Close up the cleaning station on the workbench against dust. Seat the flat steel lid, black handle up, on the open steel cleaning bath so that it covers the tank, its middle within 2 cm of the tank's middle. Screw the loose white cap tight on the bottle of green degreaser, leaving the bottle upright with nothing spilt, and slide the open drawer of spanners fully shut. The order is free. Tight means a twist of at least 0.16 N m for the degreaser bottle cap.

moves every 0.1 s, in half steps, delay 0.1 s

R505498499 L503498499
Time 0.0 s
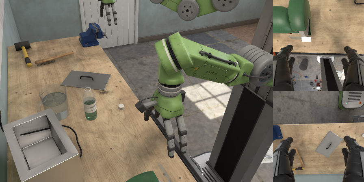C536 R463611582500600500541500409126t518426647i518574647m482574647r482426647e532564548 L523618368500600500459500591126t518574647i518426647m482426647r482574647e591579399

R505500499
R504508498e498510499 Le496502500
R504518498e496522500 L505498499e494506499
R504528498e496530500 Le494506499
R505530499e498530499 Le494504499
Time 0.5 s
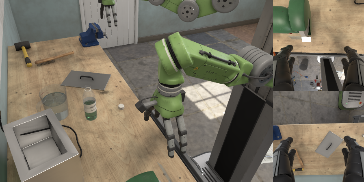C536 R463615581500600500541500409126t518426647i518574647m482574647r482426647e532568548 L523618368500600500459500591126t518574647i518426647m482426647r482574647e590580399

R505522499e498522499 L503498499e494502499
R505512499e497514498 Le496502500
R504504498e496508500 Le496500500
hold
Re497500498 Le496502500
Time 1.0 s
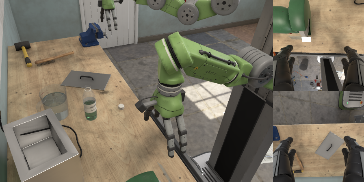C536 R463619581500600500540500409126t518426647i518574647m482574647r482426647e532572548 L523618368500600500459500591126t518574647i518426647m482426647r482574647e590580399

R505500499
hold
hold
hold
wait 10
R507502488500492500500t500504500i500496500m500496500r500504500
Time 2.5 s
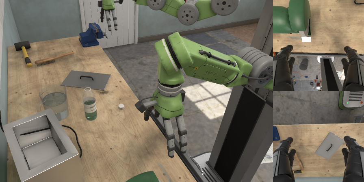C536 R463619582500600500541500409126t518426647i518574647m482574647r482426647e532572548 L523618368500600500459500591126t518574647i518426647m482426647r482574647e590580398

R511510474500482500500t500509500i500491500m500491500r500509500
R517522452500468500500t500512500i500489500m500489500r500511500
R523530433500454500500t500510500i500489500m500489500r500511500
R528540412500440500500t500507500i500489500m500489500r500511500
R532544403500430500500t500505500i500489500m500489500r500511500
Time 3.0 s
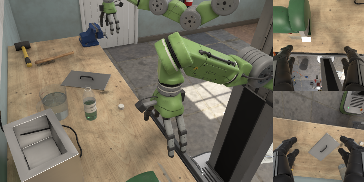C536 R466624571500600500563500422105t518439647i518560647m482560647r482440647e537581540 L523618368500600500459500591126t518574647i518426647m482426647r482574647e590580398

R532548398500426500500t500505500i500489500m500489500r500511500
R532550398499424497500t500506500i500489500m500489500r500511500
R532550398499426497500t500507500i500489500m500489500r500511500
R530550397499426497500t500508500i500489500m500489500r500511500
R530550397498426499500t500509500i500489500m500489500r500511500
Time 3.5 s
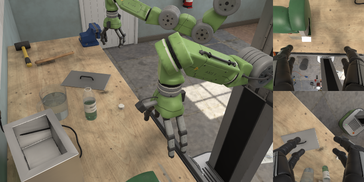C536 R473637545500600501597501476079t518449647i518544647m482544647r482456647e548592525 L523618368500600500459500591126t518574647i518426647m482426647r482574647e590580399

R530550397498426499500t500509500i500488500m500488500r500512500
R532548398498426499500t500509500i500495500m500495500r500505500
R532548398500426500500t500509500i500494500m500494500r500506500
R532548398500428500500t500511500
R531550400498428499500t500505499i500489498m500489498r500511498
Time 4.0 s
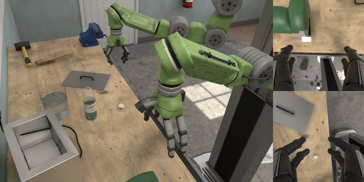C536 R480650519500600501591500541053t518463647i518532647m482532647r482468647e558601514 L523618368500600500459500591126t518574647i518426647m482426647r482574647e590580399

R529548399498426499500i500499499m500499499r500501499
R529550399498426499500t500503499i500498499m500498499r500502499e522516467
R531550400500428500500i500504501m500504501r500496501e520514466
R530548402500430500500t500503501e517516468
R529544411498434499500e513516470
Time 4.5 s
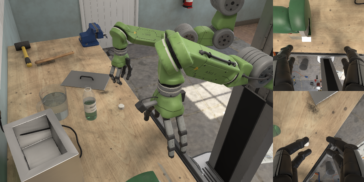C536 R487663494500600501548499588043t518470646i518529646m482529646r482471646e564605505 L523618368500600500459500591126t518574647i518426647m482426647r482574647e590580399

R524536424497444501500i500501500m500501500r500499500e507512476
R518526446497460501500
R511516465499474502500
R507506483
R505502496500496500500
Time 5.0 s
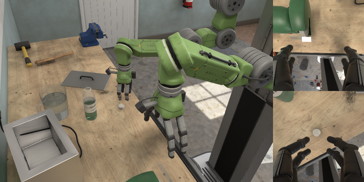C536 R491670478500600501511499599044t518470647i518530647m482530647r482470647e565607501 L523618368500600500459500591126t518574647i518426647m482426647r482574647e590580399

hold
hold
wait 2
R502496501
R503496502
hold
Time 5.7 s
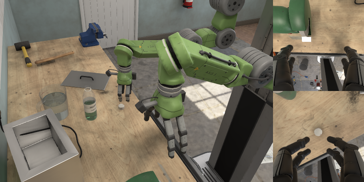C536 R491670478500600501511499599044t518470647i518530647m482530647r482470647e565607501 L523618368500600500459500591126t518574647i518426647m482426647r482574647e590580399

hold
hold
R502506501
R499518502497500501500
R499534502
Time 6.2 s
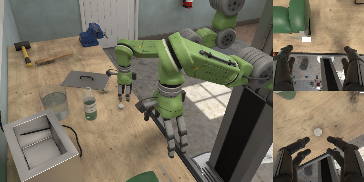C536 R491672478500600500511500599044t518470647i518530647m482530647r482470647e565608501 L523618368500600500459500591126t518574647i518426647m482426647r482574647e590580399

R499546502
R501554503
R501554503
R502544501
R503534499
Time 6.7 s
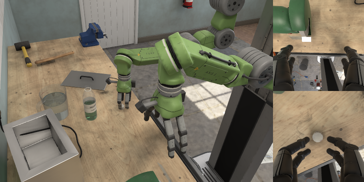C536 R490685478500600500511500599044t518470647i518530647m482530647r482470647e564613501 L523618368500600500459500591126t518574647i518426647m482426647r482574647e590580399

R502520501
R502510501
hold
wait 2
Rt500507500i500494500m500494500r500506500
Rt500512500i500489500m500489500r500511500
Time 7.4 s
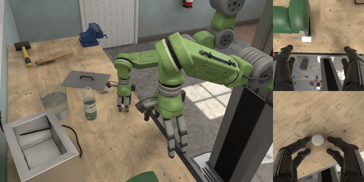C536 R490688478500600500511500599044t518470647i518530647m482530647r482470647e564614501 L523618368500600500459500591126t518574647i518426647m482426647r482574647e590580399

Rt500513500i500488500m500488500r500512500
Rt500506500i500489500m500489500r500511500
Rt500501499i500500499m500494500r500506500
Rt500507497i500492497m500495498r500505498
Rt500515494i500482493m500487494r500513494
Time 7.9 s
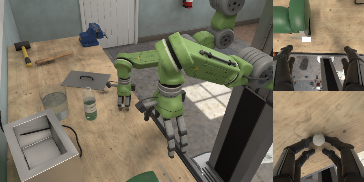C536 R490688478500600500511500599028t518479647i518523647m482516647r482484647e564614501 L523618368500600500459500591126t518574647i518426647m482426647r482574647e590580399

Rt500521492i500473489m500479490r500521490
Rt500522491i500469486m500479489r500521489
Rm500486493r500514493
Rt500519492i500471488m500489494r500511494
Rt500518493i500472489m500490495r500510495
Rt500517494i500473490m500491496r500509496
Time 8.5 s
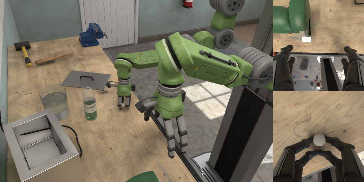C536 R490688478500600500511500599024t518482647i518523647m482506642r482494642e564614501 L523618368500600500459500591126t518574647i518426647m482426647r482574647e590580399

R502494501t500516493i500474490m500492496r500508496 L500500507501496503500t500494500i500506500m500506500r500494500
R502488501t500516493i500475490 L495504516500488507500t500489500i500511500m500511500r500489500
R500474500500498500500t500516494i500477491m500494497r500506497 L486512531500474512500t500489500i500512500m500512500r500488500e504532514
R497456498500496500500t500515494 L476518549502458520500t500491500i500511500m500511500r500489500
R490434494500492500500 L466524566507444527500t500493500i500511500m500511500r500489500
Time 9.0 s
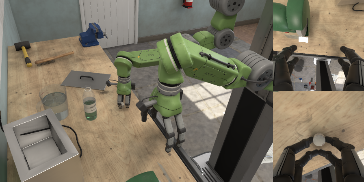C536 R490683478500600499510501600025t518482647i518522647m482506642r482494642e564613501 L520620374492600500444496583106t518562647i518439647m482439647r482561647e591587401

R483416490500488500500 L459532581510434534500t500494500i500510500m500510500r500490500
R474404485500482500500 L455538587515428537500t500495500i500504500m500504500r500496500e518594541
R467398481501478498500 L453538591522426538500t500494500i500504500m500504500r500496500
R464394479501476498500e451446480 L452534590526426539500t500501500i500506500m500506500r500494500e514552524
R464392479500476500500 L453536588530428539500t500492501i500521499m500521499r500479499
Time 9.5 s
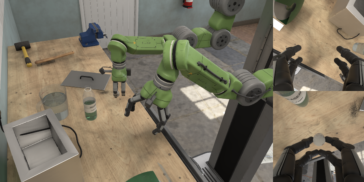C536 R483659474500600500494500600025t518482647i518522647m482506642r482494642e556601498 L507629395463593500413465534088t518553647i518449647m482449647r482551647e596609411

R465394477500474500500 L452536590535432539500t500499500i500501500m500500499r500500499
R465394477500474500500 L454538589541434540500t500493500i500504500m500504500r500496500
R465392477500476500500 L453536588546436541500t500501499i500490500m500490500r500510500
R464394479500476500500 L452538590548438540500
R466398480500478500500 L452536590551442539500
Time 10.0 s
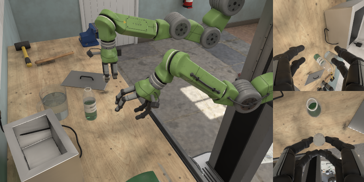C536 R473632468500600500472500596025t518482647i518522647m482506642r482494642e545582493 L494639418434576500429438467081t518550647i518452647m482452647r482548647e604626421

R471410483500480500500 L452536590556448540500
R479428485500484500500 L451538587559452542500
R487450490500488500500 L451538587562454541500i500499500
R494470494501494503500e487484495 L451538587564458540500e503538527
Re485530494 L452536585565464539500e494526526
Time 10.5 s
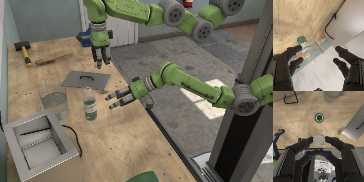C536 R467616465500600500460500592025t518482647i518522647m482506642r482494642e538570490 L481648441413550500474455415085t518551647i518450647m482450647r482550647e609636428

L454534582564470538500
L458532575559476535500
L465524563550484529500
L477516542536490521500
L489508523521494512500
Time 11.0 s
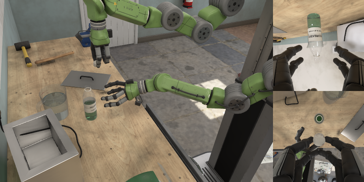C536 R467616465500600500460500592025t518482647i518522647m482506642r482494642e538574490 L471655459404527500499496400085t518551647i518450647m482450647r482550647e605637435

L495502509509498505500
hold
hold
hold
hold
hold
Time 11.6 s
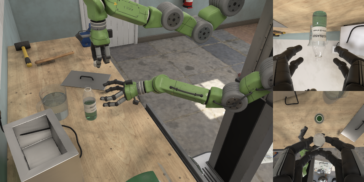C536 R467616465500600500460500592025t518482647i518522647m482506642r482494642e538574490 L470656460403525500500500400085t518551647i518450647m482450647r482550647e604637435

L504496498
hold
L505496499
hold
hold
hold
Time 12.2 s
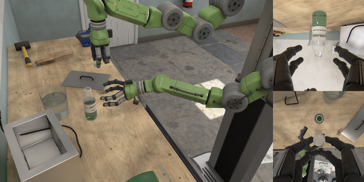C536 R467616465500600500460500592025t518482647i518522647m482506642r482494642e538574490 L470655460403525500500500400085t518551647i518450647m482450647r482550647e604637435

R504506498 L503508499
R504524498e494524499 L504524498e497520501
R505540499e494542499 L504540498e498540499
R504548500e494550499 L501546498e497550501
R503538499500498500500e494542499 L501538498e496546500
R503526499 L503526499e497532501
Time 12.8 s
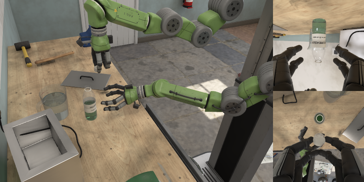C536 R467625465500600500460500592025t518482647i518522647m482506642r482494642e537584490 L470664460403525500500500400085t518551647i518450647m482450647r482550647e604646435

R505510499500500500500
hold
hold
R504498500
hold
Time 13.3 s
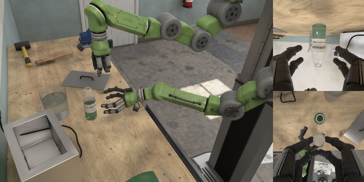C536 R467627465500600500459500591025t518482647i518522647m482506642r482494642e537585490 L470666460403524500500500400085t518551647i518450647m482450647r482550647e604648435

L498500499t500495500i500504500m500505500r500495500
L494502499t500494500i500505500
L485504498t500495500m500505500r500495500
L473510498i500504500m500503500r500497500
L462512498499500502500t500499500
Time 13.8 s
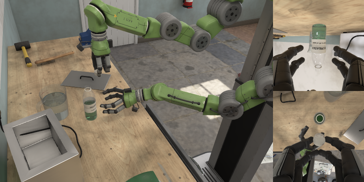C536 R467627465500600500459500591025t518482647i518522647m482506642r482494642e537585490 L467667460403524500500500400075t518545647i518454647m482455646r482545647e601646436

L453514498t500503500i500501500
L451512497t500496500i500509500m500510500r500490500
L455512497t500499500i500501500m500501500r500499500
L463510499t500498500i500499500m500499500r500501500
L475504499
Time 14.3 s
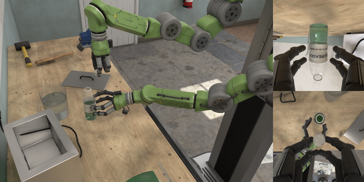C536 R466627465500600500459500591025t518482647i518522647m482506642r482494642e537585490 L455671460403524500500500400068t518544647i518459647m482460647r482540647e588637439

L484502500
L492500498
L498498499
hold
hold
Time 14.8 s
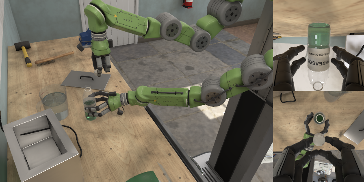C536 R467627465500600500459500591025t518482647i518522647m482506642r482494642e537585490 L451672460403524500500500400071t518544647i518456647m482457647r482543647e583633439

hold
hold
hold
L505494499
hold
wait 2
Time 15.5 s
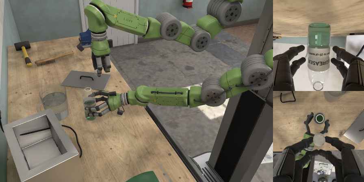C536 R467627465500600500459500591025t518482647i518522647m482506642r482494642e537585490 L451672460403524500500500400071t518544647i518456647m482457647r482543647e584633439

Lt500496500i500504500m500505500r500495500
Lt500490500i500510500m500510500r500490500
Lt500488500i500512500m500512500r500488500
Lt500488500i500512500m500512500r500488500
Lt500499500i500502500m500502500r500497500
L505496499t500494498i500511497m500511497r500488497
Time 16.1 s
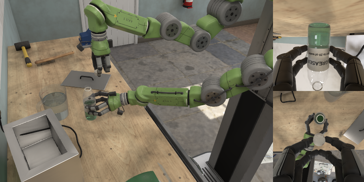C536 R467627465500600500459500591025t518482647i518522647m482506642r482494642e537585490 L451672460403524500500500400051t518533647i518466647m482466647r482534647e584633439

Lt500486495i500523493m500523493r500477493
Lt500480494i500529491m500529491r500470490
Li500527492m500527492r500471491
Lt500482495
hold
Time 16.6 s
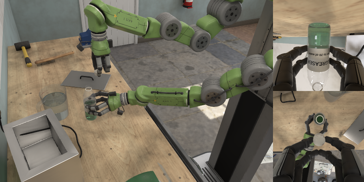C536 R467627465500600500459500591025t518482647i518522647m482506642r482494642e537585490 L451672460403524500500500400048t518532646i518468646m482468646r482533646e584633439

hold
L505494499
L508492498
L514490499
L520488502
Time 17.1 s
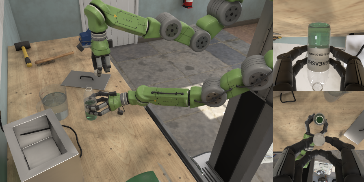C536 R466627465500600500459500591025t518482647i518522647m482506642r482494642e537585490 L452672460403524500500500400048t518532646i518468646m482468646r482533646e585635439

L527488505
L534490506
L535494504
L530496504
L522500502
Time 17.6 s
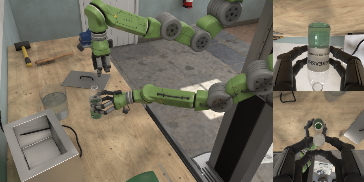C536 R467627465500600500459500591025t518482647i518522647m482506642r482494642e537585490 L459671461403524500500500400048t518532646i518468646m482468646r482533646e593641438

L513504501
hold
L504500500
hold
hold
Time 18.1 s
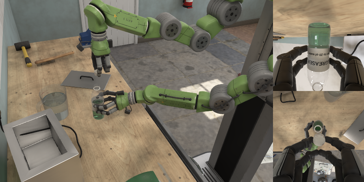C536 R467627465500600500459500591025t518482647i518522647m482506642r482494642e537585490 L460672462403524500500499400048t518532646i518468646m482468646r482533646e594642438

R505504499498500503500 L504498498
R504512498496500507500
R504524498495500513500
R502534497493500517500
R503540495492500518500e529560510
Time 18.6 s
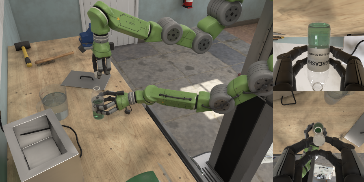C536 R466632465492600496459500591025t518482647i518522647m482506642r482494642e541594491 L460672462403524500500500400048t518532646i518467646m482468646r482533646e594642438

R503540495492500518500e531554511
R503534495494500515500
R504526498496500511500
R501516498
R503510499
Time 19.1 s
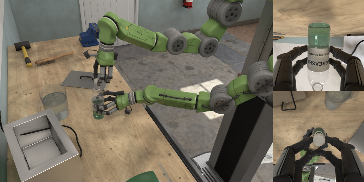C536 R466640464481598491459500591025t518482647i518522647m482506642r482494642e547605493 L460672462403524500500500400048t518532646i518467646m482468646r482533646e594642438

R503508499
R504508498
R501506498
R498502496
R498500496
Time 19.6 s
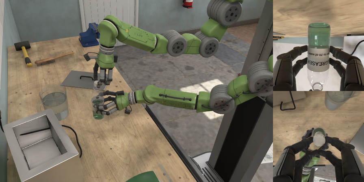C536 R465642463481598492459500591025t518482647i518522647m482506642r482494642e546606493 L460672462403524500500500400048t518532646i518467646m482468646r482533646e594642438

R498500496501500498500
R498498496502500492500
R498496496507500483500
R499496497508500482500
R501498498508500482500
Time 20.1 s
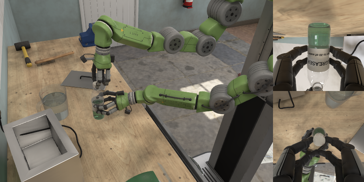C536 R464642463490599495459500591025t518482647i518522647m482506642r482494642e541599491 L460672461403524500500500400048t518532646i518467646m482468646r482533646e594642438

R504500500509500484500
R505500499507500488500
R505502499504500493500
R504502500
R504502500
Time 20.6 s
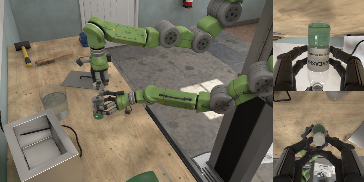C536 R464643463500600500459500591025t518482647i518522647m482506642r482494642e536594489 L460672462403524500500500400048t518532646i518467646m482468646r482533646e594642438

hold
hold
R504502493500544500500
R504502486500590500500
R502502480500614500500
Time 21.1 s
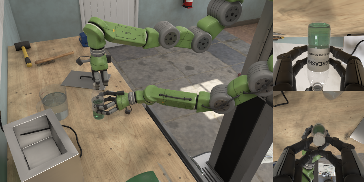C536 R464643462500600500487500599025t518482647i518522647m482506642r482494642e536595488 L460672462403524500500500400048t518532646i518467646m482468646r482533646e594642438

R500502481500616500500
R496502484500616500500
R493502489500616500500
R490502489500616500500
R488502493500616500500
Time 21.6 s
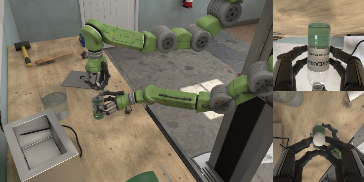C536 R462643458500600500577500564025t518482647i518522647m482506642r482494642e532599485 L460672462403524500500500400048t518532646i518467646m482468646r482533646e594642438

R489502496500616500500
R488502500500616500500
R486502504499616502500
R487502506499616502500
R488502512500618500500
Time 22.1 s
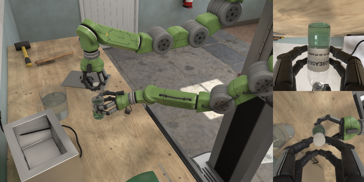C536 R458643458500600500595500469024t518482647i518522647m482506642r482494642e528599485 L460672462403524500500499400048t518532646i518467646m482468646r482533646e594642438

R492502514500618500500
R495502516500616500500
R497502517499616502500
R500502519499616502500 L504496498502500501500
R505502519500616500500
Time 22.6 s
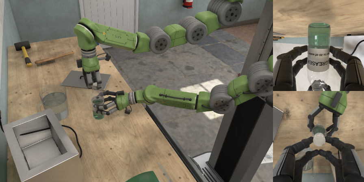C536 R456643461500600500524500403024t518482647i518522647m482506642r482494642e527600486 L460672462403524500500500400048t518532646i518467646m482468646r482533646e594642438

R508502518500616500500
R510502518500616500500
R515504518500616500500
R519502516500616500500
R521502512501616498500
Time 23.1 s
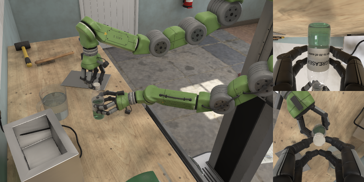C536 R457644465500600499431499428025t518482647i518522647m482506642r482494642e528606488 L460672462403524500500500400048t518532646i518467646m482468646r482533646e594642438

R521504508501618498500
R523502504503618499500
R523502500503608499500
R517502498500570500500
R512502500500530500500
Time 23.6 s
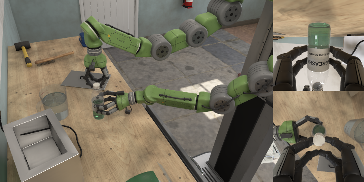C536 R461644466500600499400500510024t518482647i518522647m482506642r482494642e530610489 L460672461403524500500500400048t518532646i518467646m482468646r482533646e594642438

hold
Ri500476491m500493497
R504496500500500500500
hold
hold
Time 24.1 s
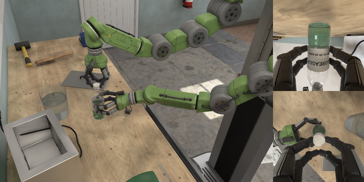C536 R461644466500600499401500513024t518482647i518522647m482506642r482494642e530609489 L460672462403524500500500400048t518532646i518467646m482468646r482533646e594642438

R507498500
hold
Rt500510497i500484495m500495498r500504498
Rt500502499i500496499m500499499r500501499
Rt500499500i500501500m500501500r500499500
